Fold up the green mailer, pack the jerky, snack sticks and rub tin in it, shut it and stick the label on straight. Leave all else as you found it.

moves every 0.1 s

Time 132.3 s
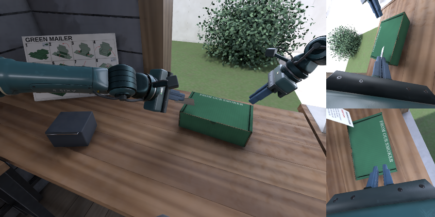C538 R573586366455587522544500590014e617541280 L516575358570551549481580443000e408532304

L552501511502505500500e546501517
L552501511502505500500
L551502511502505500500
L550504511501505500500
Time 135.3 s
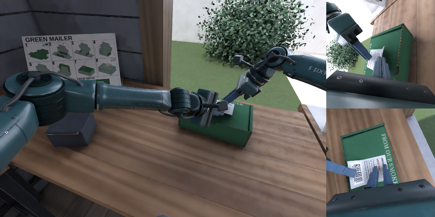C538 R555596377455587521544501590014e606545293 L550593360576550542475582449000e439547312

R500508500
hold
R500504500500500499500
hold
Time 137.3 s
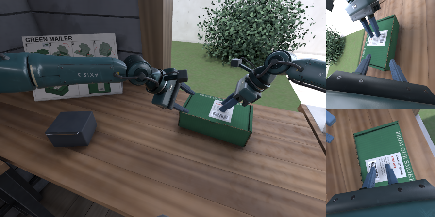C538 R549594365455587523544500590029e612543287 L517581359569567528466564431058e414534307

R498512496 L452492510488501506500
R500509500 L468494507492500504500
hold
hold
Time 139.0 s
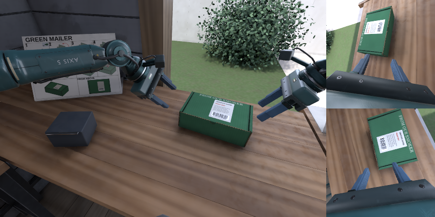C538 R569579341456587523545500589065e627542261 L504578361565573519463553424060e408536305

R517491482
R506497493500499500500
hold
hold
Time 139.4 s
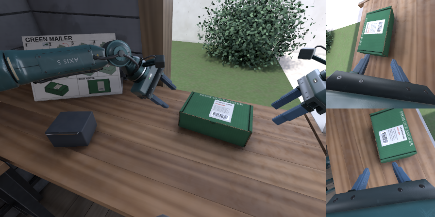C538 R574577337455587522544500590065e629542256 L504578361565573519463553424060e408536305

hold
hold
hold
hold
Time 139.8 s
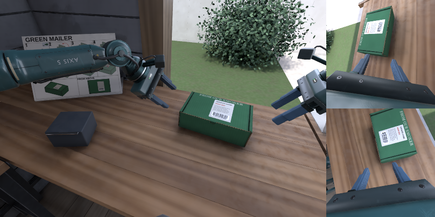C538 R574577337455587522544500590065e629542256 L504578361565573519463553424060e408536305

hold
hold
hold
hold
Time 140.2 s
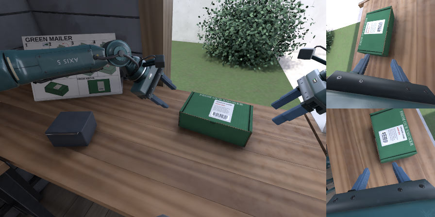C538 R574577337456587522544500590065e629542256 L504578361565573519463553424060e408536305

done
